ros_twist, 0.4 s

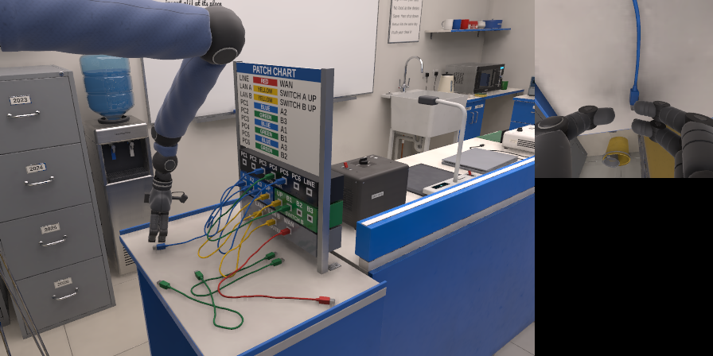R 569 120 842, -19 12 -98, -34 -94 -5, 25, tips 0 -25 159, 15 23 160, -15 22 160. Base. Camera 182 -1051 1464, 55 76 -34, 80 -59 -2

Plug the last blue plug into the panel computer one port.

twist: {linear: {x: -0.002, y: 0.003, z: -0.040}, angular: {x: 0.00, y: 0.01, z: 0.00}}
gripper: {position: 0.025}
thumb: {thumb_x: 0.000, thumb_y: 0.000, thumb_z: 0.000}
index: {index_x: 0.000, index_y: 0.000, index_z: 0.000}
middle: {middle_x: 0.000, middle_y: 0.000, middle_z: 0.000}
cmd_vel: {linear: {x: 0.000, y: 0.000}, angular: {z: 0.000}}
